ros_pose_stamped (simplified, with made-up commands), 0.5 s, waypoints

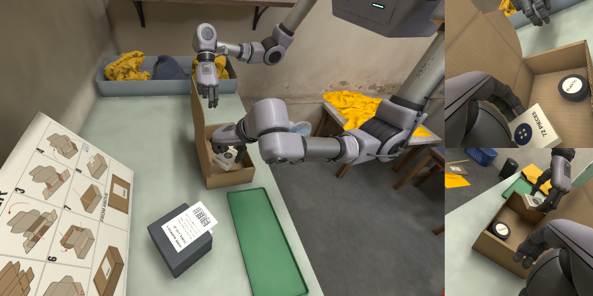R 455 -138 131, 0 0 -100, 9 100 0, 52, tips 15 13 125, 23 80 125, 5 80 126, -11 40 66, -27 37 60. L 467 138 112, -1 0 -100, -59 81 0, 50, tips 15 -12 124, 23 -77 125, 5 -77 125, -12 -42 56, -28 -39 51. Base. Camera 628 547 566, -23 -68 -70, -96 26 7
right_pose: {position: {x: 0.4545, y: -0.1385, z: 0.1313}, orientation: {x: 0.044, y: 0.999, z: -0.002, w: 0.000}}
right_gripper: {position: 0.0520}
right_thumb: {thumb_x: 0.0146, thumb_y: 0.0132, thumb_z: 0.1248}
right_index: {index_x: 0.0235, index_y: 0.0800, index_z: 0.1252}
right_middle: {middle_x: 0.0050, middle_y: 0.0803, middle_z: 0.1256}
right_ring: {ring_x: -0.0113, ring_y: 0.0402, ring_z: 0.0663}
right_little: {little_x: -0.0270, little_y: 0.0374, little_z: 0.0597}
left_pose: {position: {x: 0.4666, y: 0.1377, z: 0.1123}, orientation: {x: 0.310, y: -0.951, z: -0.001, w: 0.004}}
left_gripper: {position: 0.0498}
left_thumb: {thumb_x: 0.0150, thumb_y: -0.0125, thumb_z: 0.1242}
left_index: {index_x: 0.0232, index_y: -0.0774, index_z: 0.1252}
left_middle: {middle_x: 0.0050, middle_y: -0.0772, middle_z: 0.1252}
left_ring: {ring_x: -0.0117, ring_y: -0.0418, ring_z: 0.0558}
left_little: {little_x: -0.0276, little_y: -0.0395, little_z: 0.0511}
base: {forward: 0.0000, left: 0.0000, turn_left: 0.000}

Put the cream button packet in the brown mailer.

right_gripper: {position: 0.0519}
right_thumb: {thumb_x: 0.0147, thumb_y: 0.0132, thumb_z: 0.1248}
right_index: {index_x: 0.0240, index_y: 0.0798, index_z: 0.1253}
right_middle: {middle_x: 0.0050, middle_y: 0.0804, middle_z: 0.1256}
right_ring: {ring_x: -0.0112, ring_y: 0.0400, ring_z: 0.0670}
right_little: {little_x: -0.0269, little_y: 0.0372, little_z: 0.0599}
left_pose: {position: {x: 0.4731, y: 0.1108, z: 0.0454}, orientation: {x: 0.367, y: -0.930, z: -0.001, w: 0.000}}
left_gripper: {position: 0.0348}
left_thumb: {thumb_x: 0.0160, thumb_y: -0.0276, thumb_z: 0.1222}
left_index: {index_x: 0.0223, index_y: -0.0692, index_z: 0.1241}
left_middle: {middle_x: 0.0050, middle_y: -0.0698, middle_z: 0.1234}
left_ring: {ring_x: -0.0115, ring_y: -0.0418, ring_z: 0.0557}
left_little: {little_x: -0.0274, little_y: -0.0395, little_z: 0.0510}
